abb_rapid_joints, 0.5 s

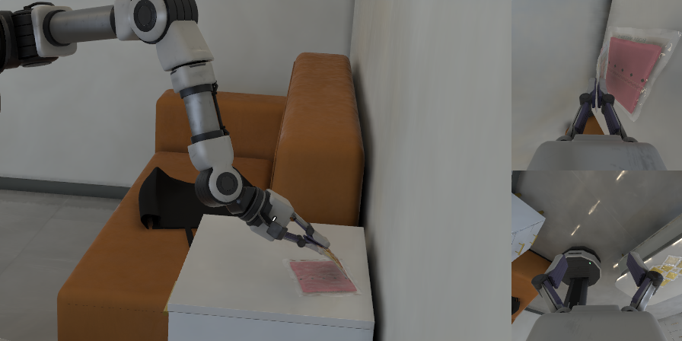R joints 126 0 67 0 -58 0, 679 -248 193, 0 0 -100, 0 -100 0, 96. L joints 109 11 84 65 49 -118, 685 497 66, 43 75 -51, -26 -44 -86, 1. Torso joints 518. Camera 1651 -519 643, -71 63 -30, 65 76 6
T_ROB_R: MoveAbsJ [125.7,0.0,67.3,-0.1,-58.2,0.1], vmax, fine, tool0;
T_ROB_R: g_MoveTo 96.0;
T_ROB_L: MoveAbsJ [109.3,11.3,84.0,65.4,48.8,-118.4], vmax, fine, tool0;
T_ROB_L: g_MoveTo 1.3;
Set_torso [518.3];

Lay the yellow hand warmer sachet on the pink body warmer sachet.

T_ROB_L: MoveAbsJ [104.9,8.6,84.0,64.7,50.1,-113.0], vmax, fine, tool0;
T_ROB_L: g_MoveTo 0.0;
